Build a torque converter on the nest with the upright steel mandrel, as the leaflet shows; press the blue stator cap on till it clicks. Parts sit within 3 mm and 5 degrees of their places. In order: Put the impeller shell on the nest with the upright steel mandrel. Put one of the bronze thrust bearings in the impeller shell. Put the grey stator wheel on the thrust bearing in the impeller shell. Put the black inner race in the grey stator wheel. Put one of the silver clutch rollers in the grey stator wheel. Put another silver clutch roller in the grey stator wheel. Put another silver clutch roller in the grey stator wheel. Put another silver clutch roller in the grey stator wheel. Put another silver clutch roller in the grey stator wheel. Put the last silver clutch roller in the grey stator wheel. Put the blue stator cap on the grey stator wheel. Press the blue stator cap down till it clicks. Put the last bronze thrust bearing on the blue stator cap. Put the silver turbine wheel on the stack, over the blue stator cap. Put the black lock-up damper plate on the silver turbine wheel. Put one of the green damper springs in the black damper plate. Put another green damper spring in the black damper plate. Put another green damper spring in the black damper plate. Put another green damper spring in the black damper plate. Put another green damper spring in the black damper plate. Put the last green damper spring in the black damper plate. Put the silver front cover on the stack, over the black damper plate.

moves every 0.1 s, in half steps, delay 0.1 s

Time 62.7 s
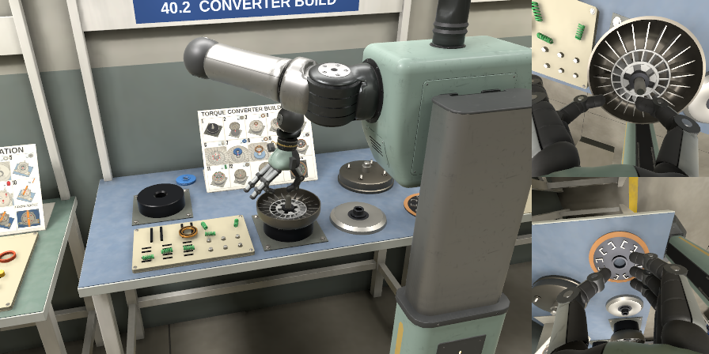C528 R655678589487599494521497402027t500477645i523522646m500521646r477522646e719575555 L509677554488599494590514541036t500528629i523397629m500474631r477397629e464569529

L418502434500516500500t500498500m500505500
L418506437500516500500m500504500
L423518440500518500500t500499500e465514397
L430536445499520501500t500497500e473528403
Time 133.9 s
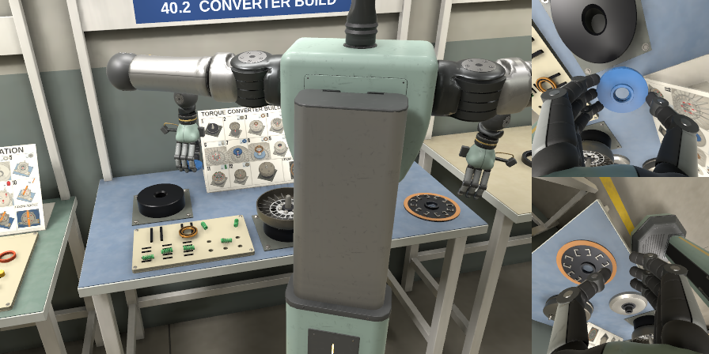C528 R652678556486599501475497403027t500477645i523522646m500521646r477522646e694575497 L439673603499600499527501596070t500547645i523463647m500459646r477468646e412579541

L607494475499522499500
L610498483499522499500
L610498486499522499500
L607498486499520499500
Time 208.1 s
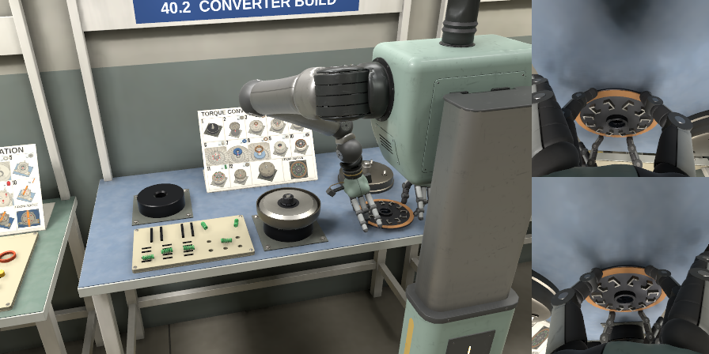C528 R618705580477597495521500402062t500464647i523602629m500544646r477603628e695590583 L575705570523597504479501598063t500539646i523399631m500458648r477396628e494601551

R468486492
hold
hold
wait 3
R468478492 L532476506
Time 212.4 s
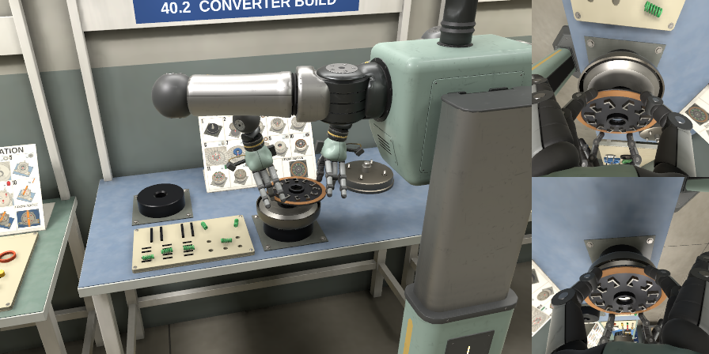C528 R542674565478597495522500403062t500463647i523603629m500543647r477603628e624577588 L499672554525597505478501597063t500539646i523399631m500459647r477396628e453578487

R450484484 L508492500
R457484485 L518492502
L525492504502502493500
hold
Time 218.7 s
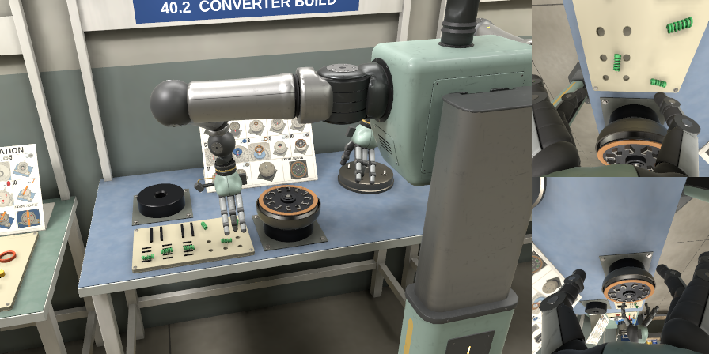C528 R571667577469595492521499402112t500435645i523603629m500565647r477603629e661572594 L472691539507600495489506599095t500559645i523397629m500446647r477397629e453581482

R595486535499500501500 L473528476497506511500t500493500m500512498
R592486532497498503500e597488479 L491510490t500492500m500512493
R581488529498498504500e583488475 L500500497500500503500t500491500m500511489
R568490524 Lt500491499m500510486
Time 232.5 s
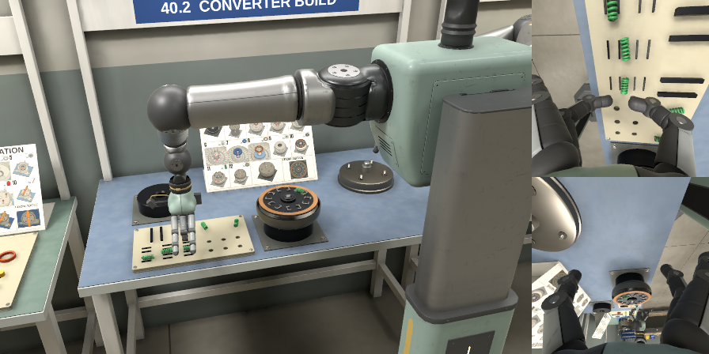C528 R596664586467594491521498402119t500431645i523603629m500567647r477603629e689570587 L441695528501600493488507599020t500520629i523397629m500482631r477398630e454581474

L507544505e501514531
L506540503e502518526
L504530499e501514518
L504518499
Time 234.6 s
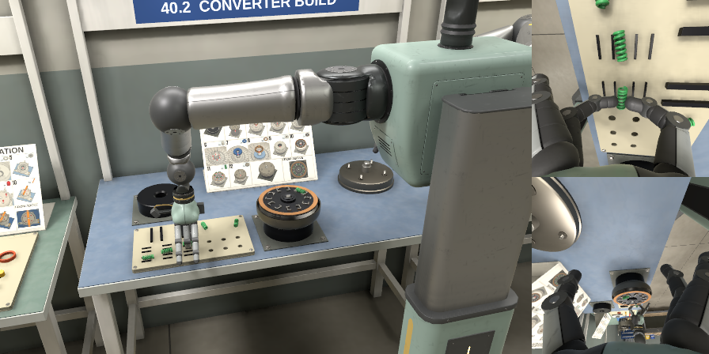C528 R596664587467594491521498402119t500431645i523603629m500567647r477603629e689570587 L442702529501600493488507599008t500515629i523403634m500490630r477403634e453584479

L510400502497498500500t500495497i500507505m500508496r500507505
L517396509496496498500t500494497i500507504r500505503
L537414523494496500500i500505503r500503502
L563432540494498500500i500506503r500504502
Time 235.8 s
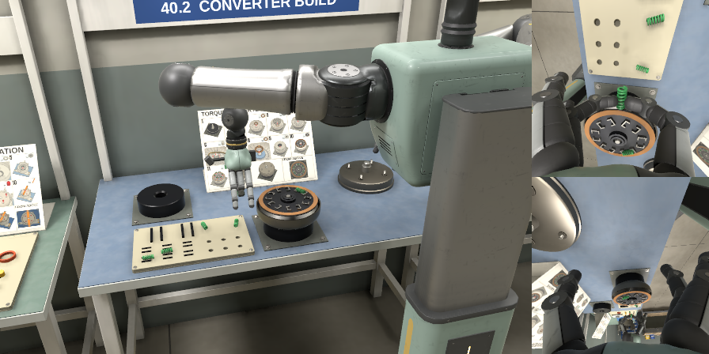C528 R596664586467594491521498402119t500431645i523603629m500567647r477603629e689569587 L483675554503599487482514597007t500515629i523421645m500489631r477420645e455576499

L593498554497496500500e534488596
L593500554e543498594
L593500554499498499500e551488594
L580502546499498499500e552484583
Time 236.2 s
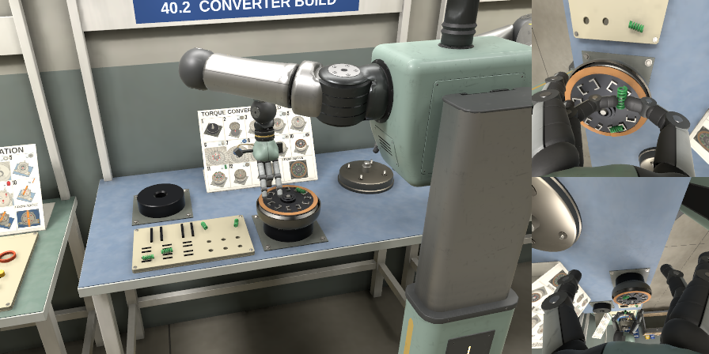C528 R596664587467594491521498402119t500431645i523603629m500567647r477603629e689569587 L503675566503599485480516597007t500515629i523421645m500489631r477421645e463573520

L557510532499498499500
L535520517
L513518505
hold
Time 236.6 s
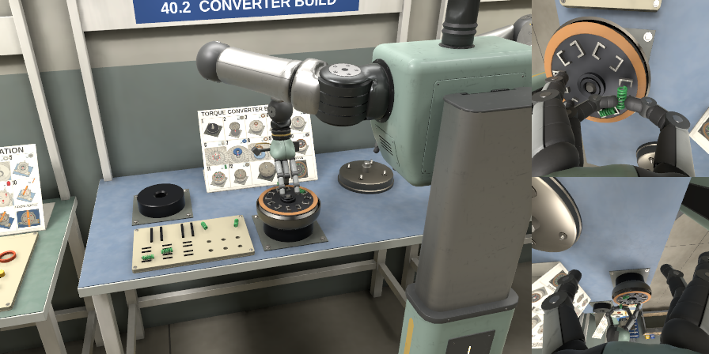C528 R596664587467594491521498402119t500431645i523603629m500567647r477603629e689569587 L514679573504598483479517596007t500515629i523421645m500489631r477421645e471572534

hold
hold
L501498499
hold
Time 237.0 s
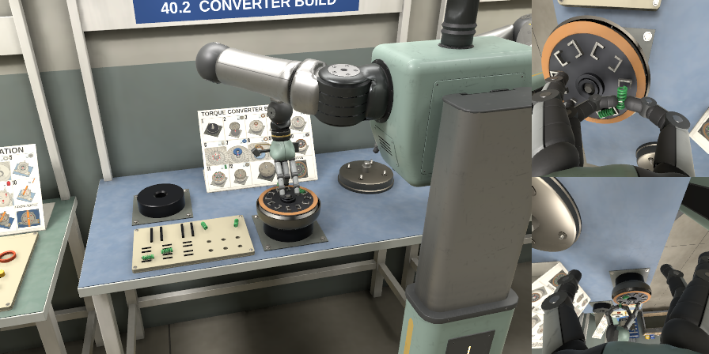C528 R596663586467594491521498402119t500431645i523603629m500567647r477603629e689569587 L513679572504599483479517596007t500515629i523421645m500489631r477421645e471572533

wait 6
L500498497
hold
hold
hold
L503504497498500510500
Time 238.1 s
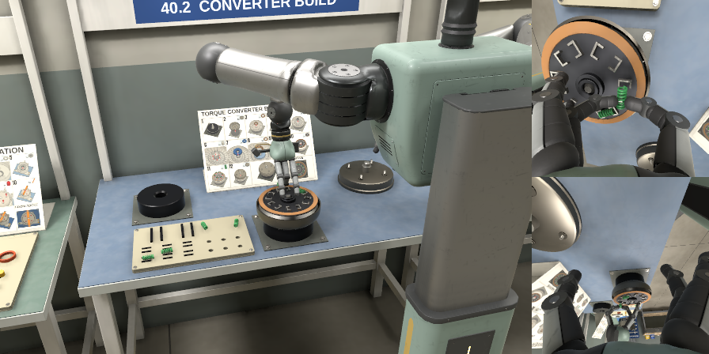C528 R596664586467594491521498402119t500431645i523603629m500567647r477603629e689569587 L513679572504599483479517596007t500515629i523421645m500489631r477421645e471572533

L504510499495502518500
L506510500495502518500
L503508500498502515500
L501508499
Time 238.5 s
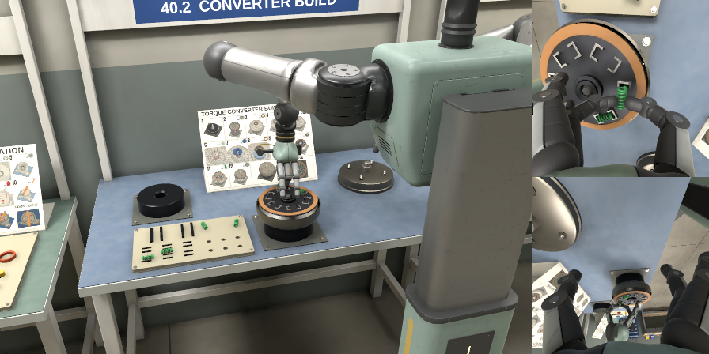C528 R596664587467594491521498402119t500431645i523603629m500567647r477603629e689569587 L514681572493598480478518596007t500515629i523421645m500489631r477421645e477573540

L503506497500500503500
L503504497
L504502499501500499500
L501502499502500490500
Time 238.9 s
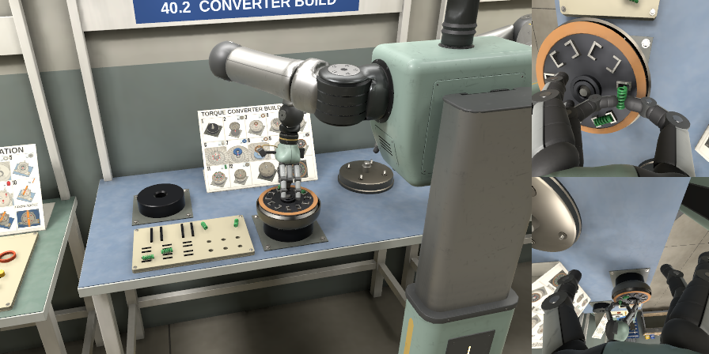C528 R596663586467594491521498402119t500431645i523603629m500567647r477603629e689569587 L514682572491598480478517596007t500515629i523421645m500489631r477421645e478574541

L500504497504498483500
L497506497504498483500
L497504497503498486500
L499502499503498492500
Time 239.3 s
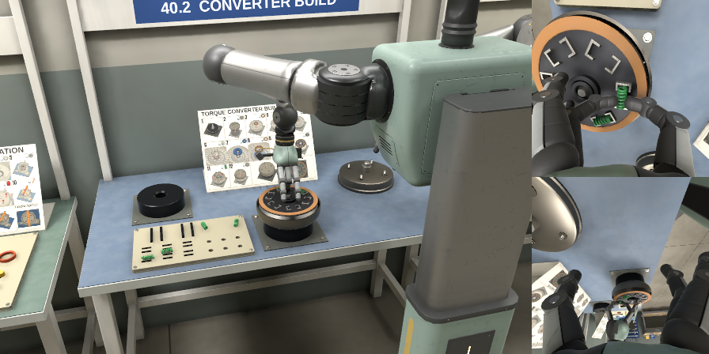C528 R596664586467594491521498402119t500431645i523603629m500567647r477603629e689569587 L514683573501598482479517596007t500515629i523421645m500489631r477421645e473575536

L501500499502500496500
hold
hold
L500498497t500496498i500501500m500507497r500500499
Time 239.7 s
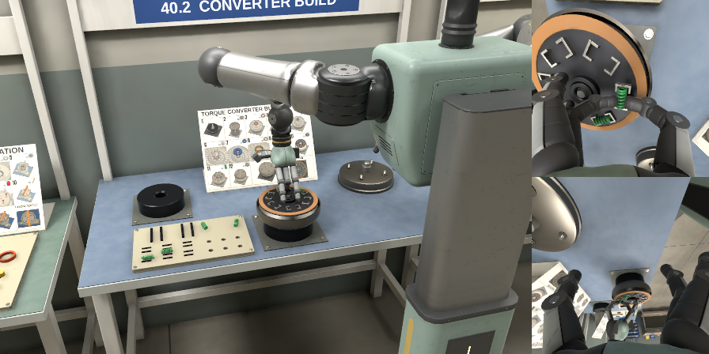C528 R596664587467594491521498402119t500431645i523603629m500567647r477603629e689569587 L514684573504599483479517596007t500515629i523421645m500489631r477421645e472576535

Lt500499499m500502499r500500499
Lt500501500i500499500m500499500r500499500
L501494499i500499500r500499500
L501478499t500501500
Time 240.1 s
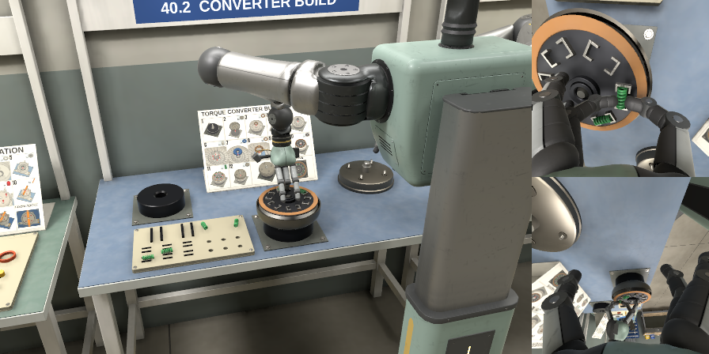C528 R596664586467594491521498402119t500431645i523603629m500567647r477603629e689569587 L514683573504599483479517596008t500515629i523421645m500489631r477420644e472575534

L496466496t500502500i500499499m500498500r500499500
L471464480501498501500t500505500i500488493m500494500r500488493
L442468464503496500500i500485491m500494500r500487492
L419484453503498500500t500503500i500484490r500489493e455486427
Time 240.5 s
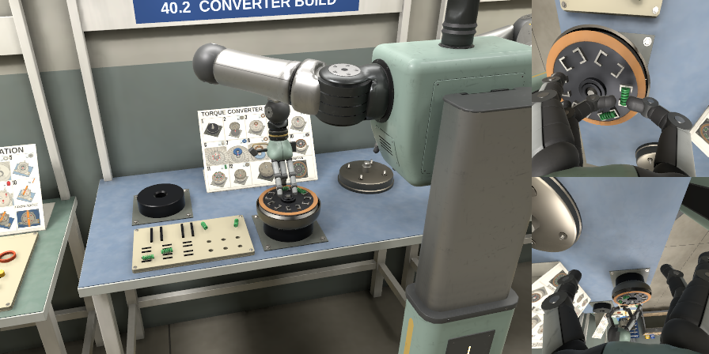C528 R596664587467594491521498402119t500431645i523603629m500567647r477603629e689569587 L510677570504599484478516596015t500518629i523415641m500485631r477414642e469573531

L405498446503498500500i500487491r500489492
L405504446501498501500i500491493r500490492
L403504445501498501500
L406502445501498501500r500495496
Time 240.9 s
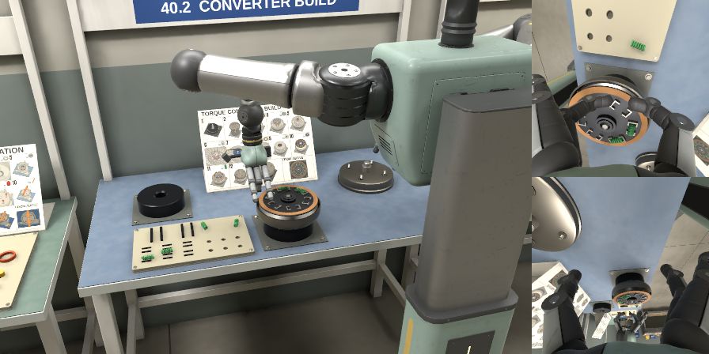C528 R596664586467594491521498402119t500431645i523603629m500567647r477603629e689569587 L489677559504599486476514596020t500520629i523399631m500482631r477401632e459572513

L409502445501496501500i500497497
L406504445503496503500
L407504446
L407502446503498500500
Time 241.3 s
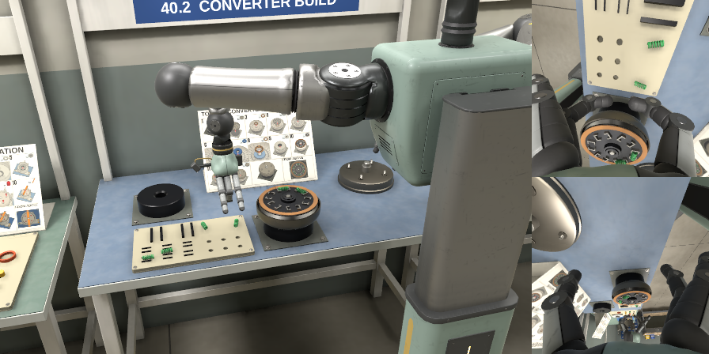C528 R596664586467594491521498402119t500431645i523603629m500567647r477603629e689569587 L468678548504599488474512596020t500520629i523400632m500482631r477397629e454574493

L405502446
L407502446503498503500
L407504446503498503500
L409508448
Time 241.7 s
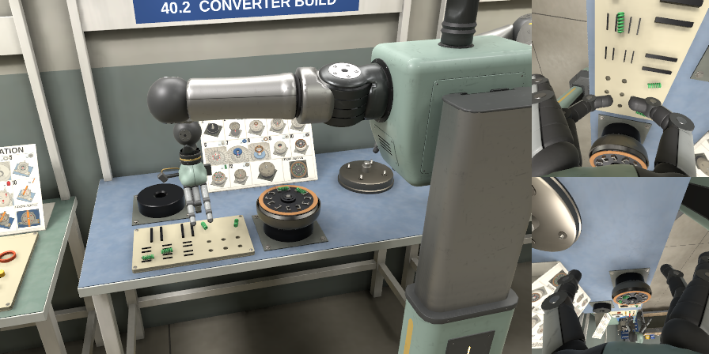C528 R596663586467594491521498402119t500431645i523603629m500567647r477603629e689569587 L447679536504599491473510596020t500520629i523400632m500482631r477397629e453578478

L410516447501496501500
L428538457503496503500
L445560466503498503500
L468562480503498503500
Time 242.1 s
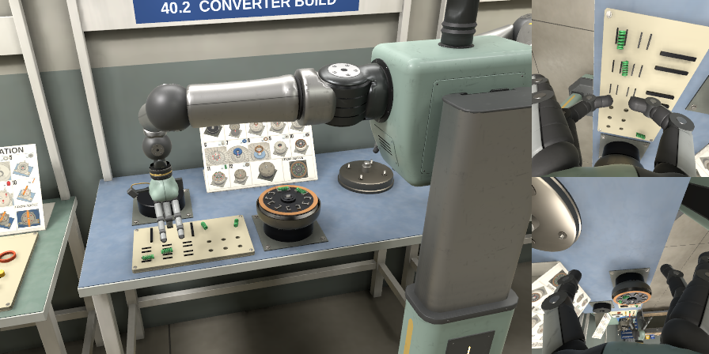C528 R596663586467594491521498402119t500431645i523603629m500567647r477603629e689569587 L427688526503600492470508595020t500520629i523400632m500482631r477397629e454580473

L489552491
L500528497
Le503508503
hold
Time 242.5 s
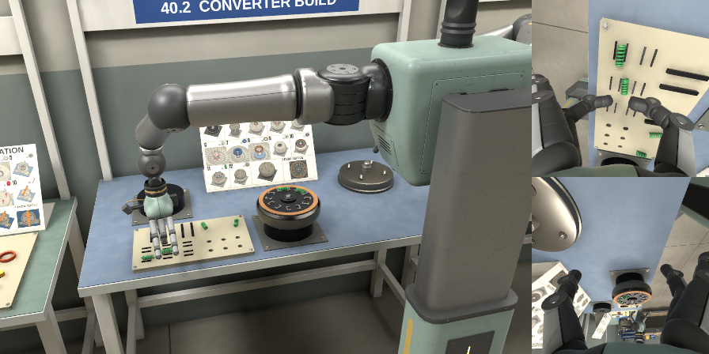C528 R596664587467594491521498402119t500431645i523603629m500567647r477603629e689569587 L425695525503600493470507595020t500520629i523400632m500482631r477397629e453581476

hold
hold
L501498499
hold
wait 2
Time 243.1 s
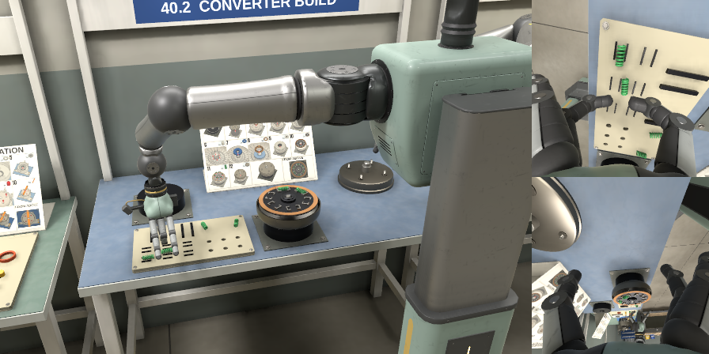C528 R596664586467594491521498402119t500431645i523603629m500567647r477603629e689569587 L425695525503600493470507595020t500520629i523400632m500482631r477397629e453582475

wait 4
L503496500
L504496502
hold
hold
hold
L506520503500494500500
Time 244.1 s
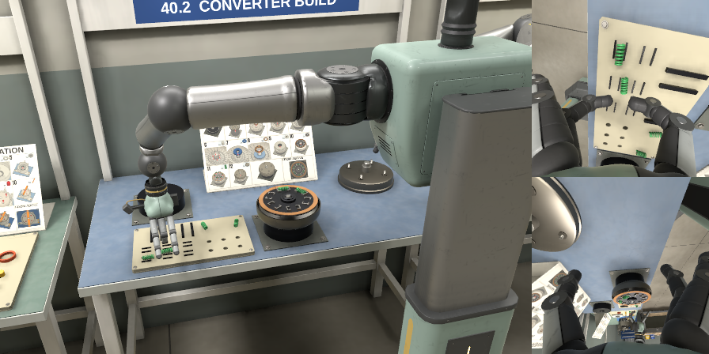C528 R596664586467594491521498402119t500431645i523603629m500567647r477603629e689569587 L426695525503600493470507595020t500520629i523400632m500482631r477397629e453582476

L508540506500490500500
L508546506501492501500
L506540503501494501500
L503530500
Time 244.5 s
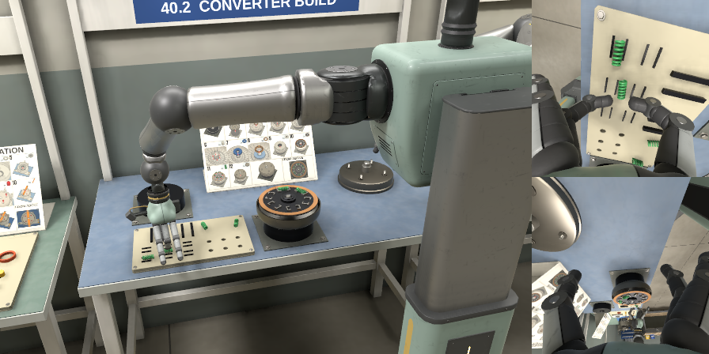C528 R596664587467594491521498402119t500431645i523603629m500567647r477603629e689569587 L427703526503600494465507593020t500520629i523400632m500482631r477397629e453584481

L501518499
L503506497
hold
hold
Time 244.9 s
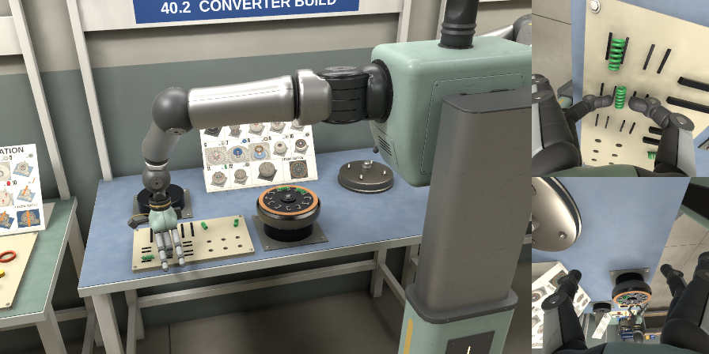C528 R596664586467594491521498402119t500431645i523603629m500567647r477603629e689569587 L427707527503600494464507593020t500520628i523400632m500482631r477397629e454585483

hold
Lt500497501i500497497m500504500
L501498499t500495501m500505500
Lt500495500m500505499
Lt500496500i500497497m500506500
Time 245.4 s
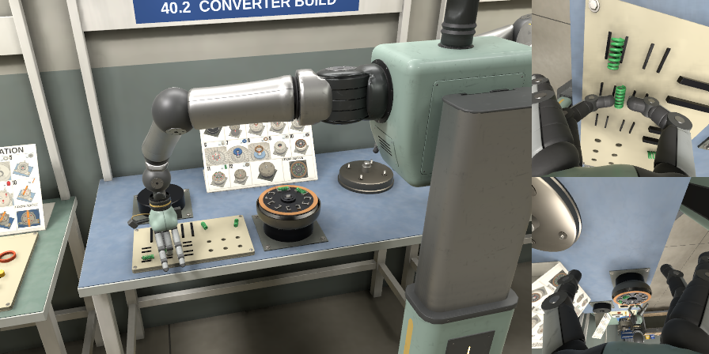C528 R596664586467594491521498402119t500431645i523603629m500567647r477603629e689569587 L427707527503600494464507593013t500517629i523400632m500486631r477397629e454585483

Lt500497500m500505500
Lt500497500m500502500
Lt500500499i500497497m500502498
Lt500499498i500499499m500505496r500503502
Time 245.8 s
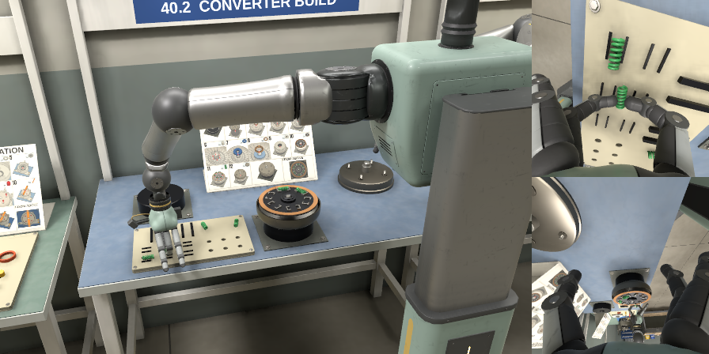C528 R596664586467594491521498402119t500431645i523603629m500567647r477603629e689569587 L427707527503600494464507593008t500515629i523401632m500489631r477397629e454585483

L501492499i500501501r500505504
L501476499500498500500t500497499i500502501m500506498r500506505
L503450500500492500500t500496499i500502502r500506505
L503422497499486499500t500496498i500503502m500506497r500506505
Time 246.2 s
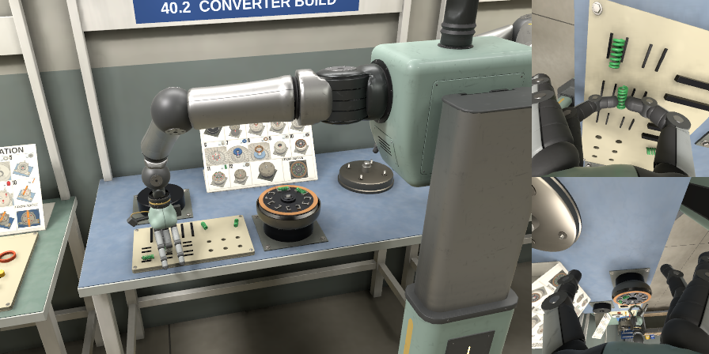C528 R596664587467594491521498402119t500431645i523603629m500567647r477603629e689569587 L427704527503600494462507592008t500515629i523404635m500490630r477403633e453585482

L506402500497480500500t500495497i500507505m500508496r500507505
L511396503497476500500t500494497r500507504
L531404513497472497500i500507504r500505504
L557422527497470497500i500506504r500506504
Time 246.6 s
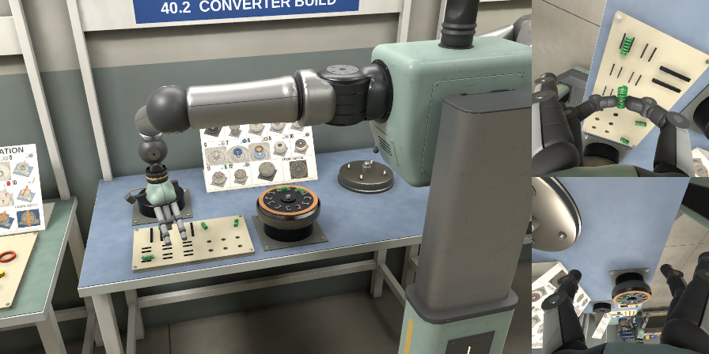C528 R596663586467594491521498402119t500431645i523603629m500567647r477603629e689569587 L428683527504600494448508585008t500515629i523410639m500490631r477411639e454581473

L580450537496472498500i500506503m500509495r500506504
L594476544496474498500i500506503r500503501
L599492545497474497500
L600498547497476497500i500504502r500501500
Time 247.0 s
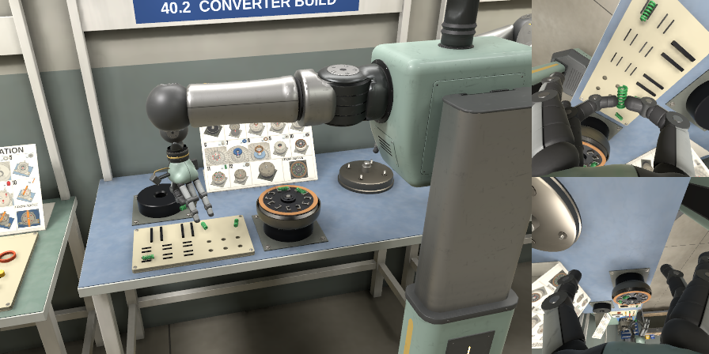C528 R596664587467594491521498402119t500431645i523603629m500567647r477603629e689569587 L449674537508599493430511570007t500515629i523418643m500490631r477416642e453579475

L599500545497478497500i500504502r500504502e498492548
L599500545499476496500e499490550
L600498547500476497500r500504502
L600498544499476499500
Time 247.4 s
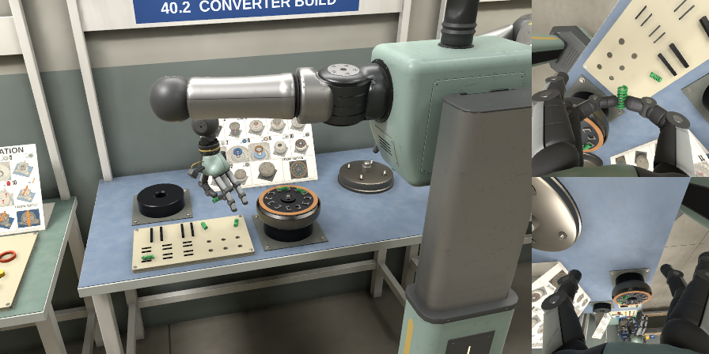C528 R596664586467594491521498402119t500431645i523603629m500567647r477603629e689569587 L467675546511599492420513558007t500515629i523421645m500490631r477419644e453578482

L600498544499476496500
L599500545499476496500i500501500r500502501
L597500544500478497500
L594498544500478497500e515496570
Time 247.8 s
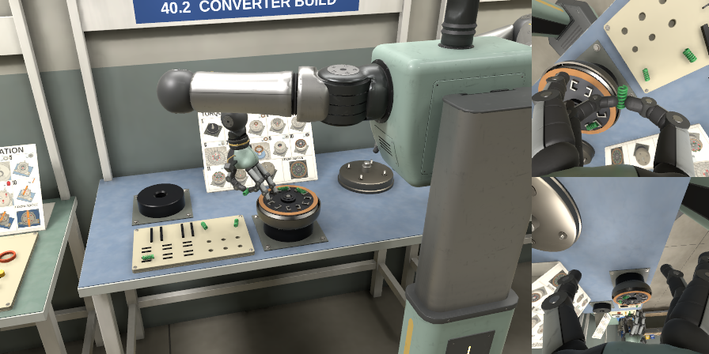C528 R596664586467594491521498402119t500431645i523603629m500567647r477603629e689569587 L491675558514599494410515541007t500515629i523423645m500490631r477421645e455579499

L576506533500480497500
L550518522500484497500
L524520508500490497500
L507510502
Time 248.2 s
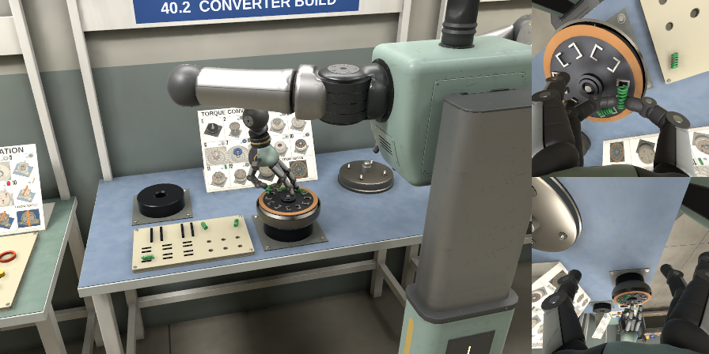C528 R596664587467594491521498402119t500431645i523603629m500567647r477603629e689569587 L503678563516599494406517531007t500515629i523423645m500490631r477422645e457579507

hold
hold
hold
hold
hold
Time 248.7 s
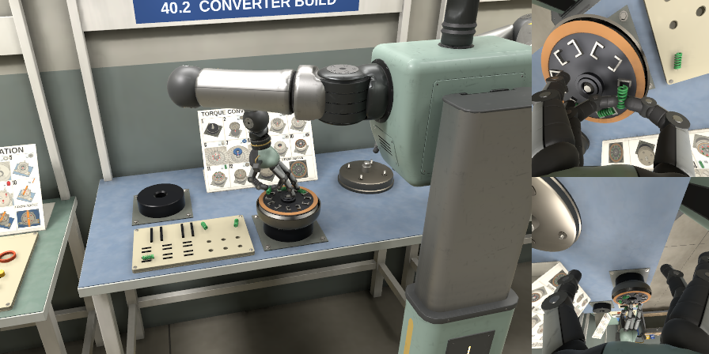C528 R596664586467594491521498402119t500431645i523603629m500567647r477603629e689569587 L503678563517598495406518530007t500515629i523423645m500490631r477422645e458580508

hold
hold
hold
L502498496
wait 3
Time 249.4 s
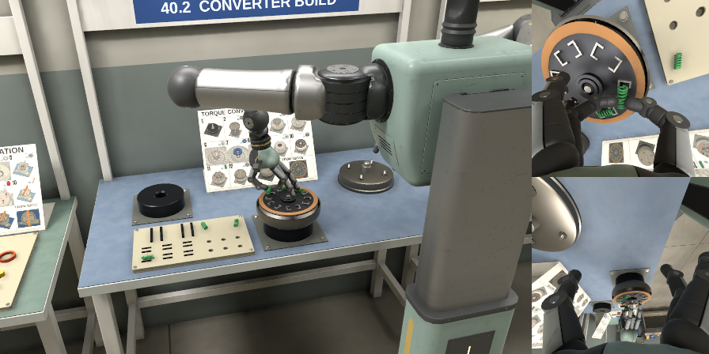C528 R596664586467594491521498402119t500431645i523603629m500567647r477603629e689569587 L503678563517598495406518530007t500515629i523423645m500490631r477422645e457580507

L503504500510498499500
L503510503517498495500
L503510500519498494500
L503508500514498495500
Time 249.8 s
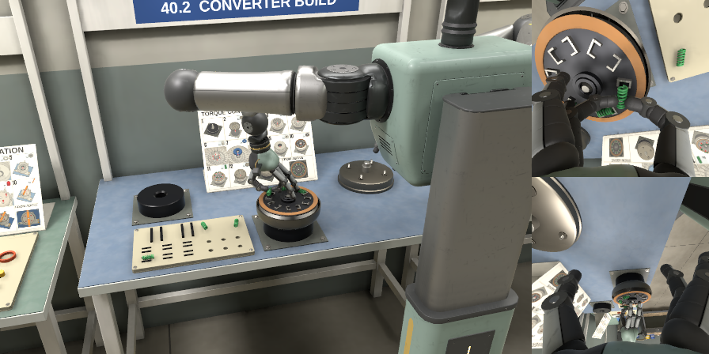C528 R596664586467594491521498402119t500431645i523603629m500567647r477603629e689569587 L503680564520598505406517531007t500515629i523423645m500490631r477422645e456581501

L501506499509500498500
L502506496
L502504496
L502502496499500501500
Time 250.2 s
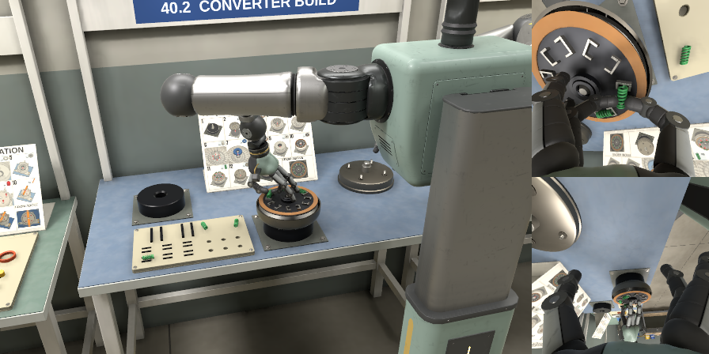C528 R596664587467594491521498402119t500431645i523603629m500567647r477603629e689569587 L503682564521597508407517531007t500515629i523423645m500490631r477422645e455582499

L502502496491500502500
L501504499486500505500
L503504500484502506500
L504504502486502505500
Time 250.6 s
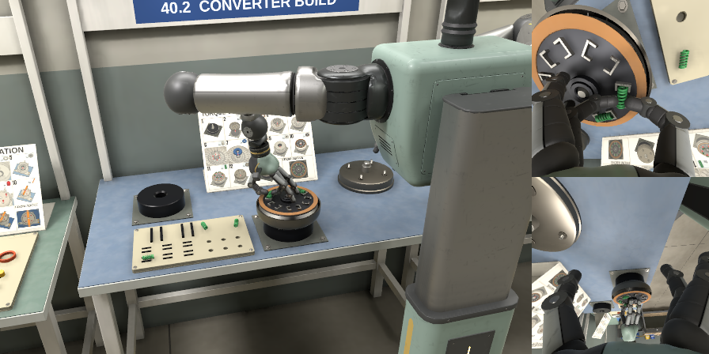C528 R596664586467594491521498402119t500431645i523603629m500567647r477603629e689569587 L503683563518598501406517530007t500515629i523423645m500490631r477422645e456582503

L501502501491500502500
hold
hold
hold
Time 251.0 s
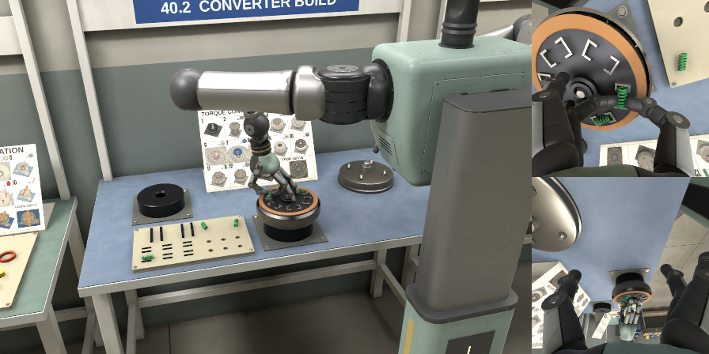C528 R596664586467594491521498402119t500431645i523603629m500567647r477603629e689569587 L503683564517598495406518530007t500515629i523422645m500490631r477422645e458582509

L501498499t500496498m500507497
Lt500499499m500502499
L501496499t500501500m500499500
L501492499
L501480499499504501500t500501500m500499500
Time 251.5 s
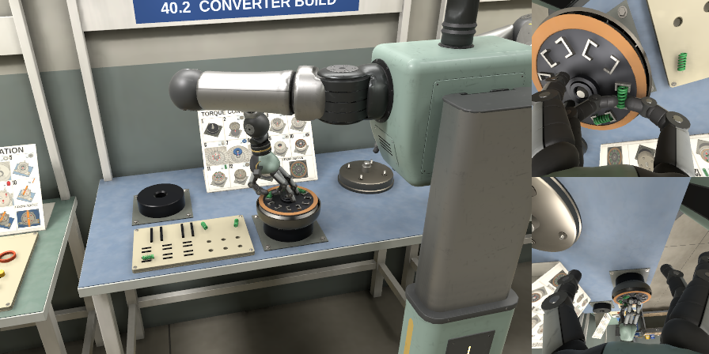C528 R596664587467594491521498402119t500431645i523603629m500567647r477603629e689569587 L503683564517598495406517530008t500515629i523422645m500489631r477422645e458582509

L499466496500510503500t500503500i500493497m500496500r500493496
L474462483501518501500t500506500i500484491m500493500r500486492
L442470469501524501500t500504500i500484490r500484491
Re500500500 L420484457501526501500t500502500i500485490r500485490e487486447
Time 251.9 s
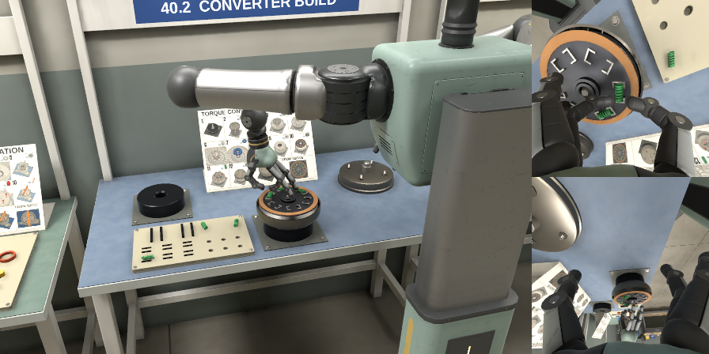C528 R596664587467594491521498402119t500431645i523603629m500567647r477603629e689569587 L497676560515599494410516541018t500519629i523410638m500484631r477410639e456579503

L410496452500526503500i500490493r500489491
L405502449500526503500i500493495r500495496
L406504451500526503500i500496497r500494495
L406504451500526503500i500498498
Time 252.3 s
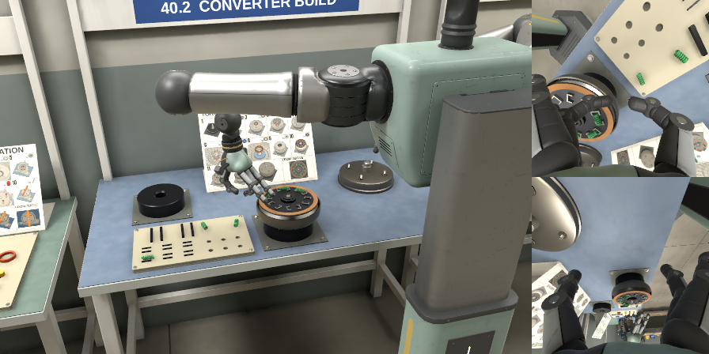C528 R596663586467594491521498402119t500431645i523603629m500567647r477603629e689569587 L478676551512599492419514556020t500520629i523399631m500482631r477402634e454578493

L407504452501526501500i500499499
L406504451503526503500
L409502451503526503500i500497497
L407502449501526504500i500497497
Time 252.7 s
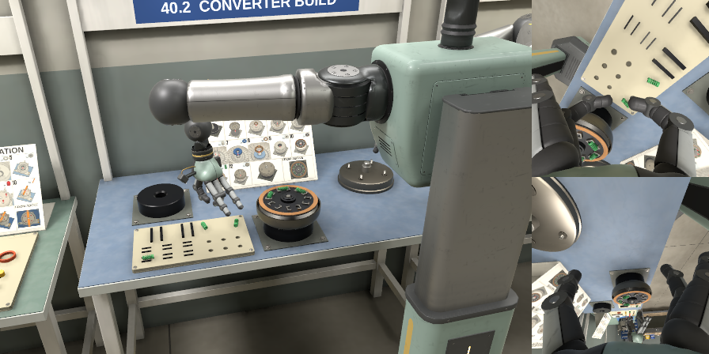C528 R596664586467594491521498402119t500431645i523603629m500567647r477603629e689569587 L457678541509599492431512571020t500520629i523400631m500482631r477398630e453579480

L405502449501526504500
L406502451501526501500i500497497
L409504454501526501500
L407508452503528503500
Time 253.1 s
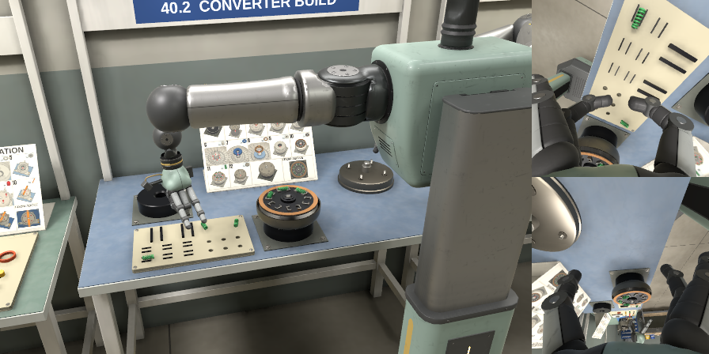C528 R596663586467594491521498402119t500431645i523603629m500567647r477603629e689569587 L436679530507599492446511584020t500520629i523400631m500482631r477398630e454580473

L413516452503528503500
L425538460503530503500
L445560469503530503500
L471562483503524503500e496508528
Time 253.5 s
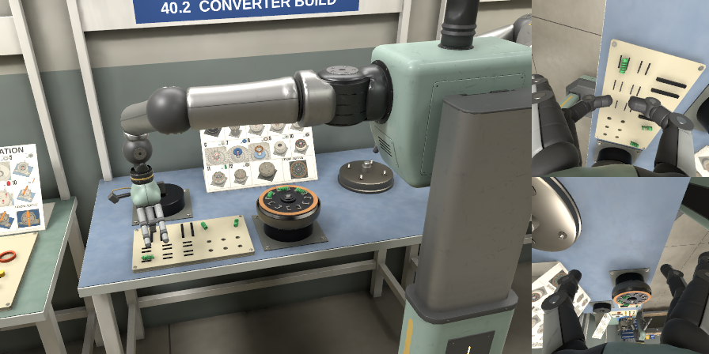C528 R596663586467594491521498402119t500431645i523603629m500567647r477603629e689569587 L416687521504600493468508594020t500520629i523400631m500482631r477398630e454582474

L486554491501518501500e500504530
L499528499
L504506499501502501500
hold
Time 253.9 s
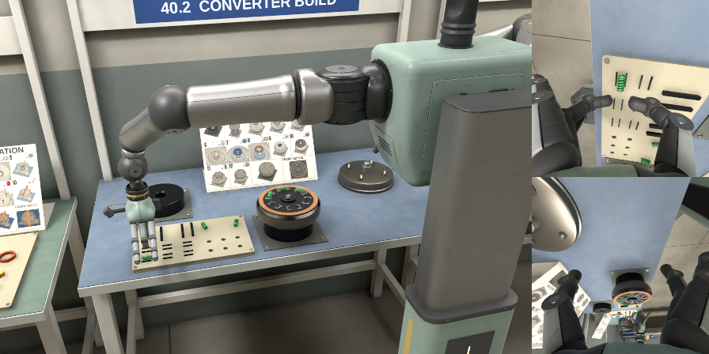C528 R596664587467594491521498402119t500431645i523603629m500567647r477603629e689569587 L414695520503600493476507597020t500520629i523400631m500482631r477398630e453582478

hold
L501496499
hold
L501496501
